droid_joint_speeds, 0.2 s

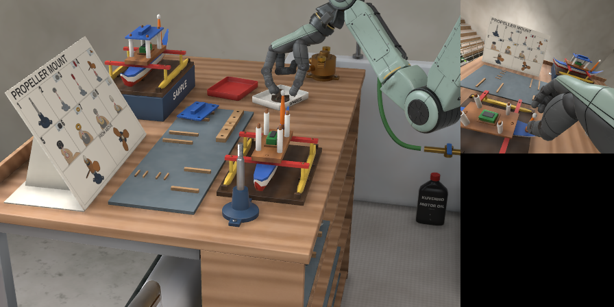R joints 29 18 112 31 -101 -8, 589 -123 171, -2 31 -95, 100 1 -2, 30, tips 20 32 149, 31 80 150, 8 80 150, -13 48 79. Torso joints 676. Base. Camera -31 1499 804, 39 -82 -42, -91 -42 -1

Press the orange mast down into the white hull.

[0.03, 0.11, 0.05, 0.04, -0.15, 0.06, 0.74, 0.000, 0.000, 0.000, 0.000, 0.000, 0.000, 0.000, 0.000, 0.000, 0.000, 0.000, 0.000, 0.000, 0.000, 0.000, 0.00]
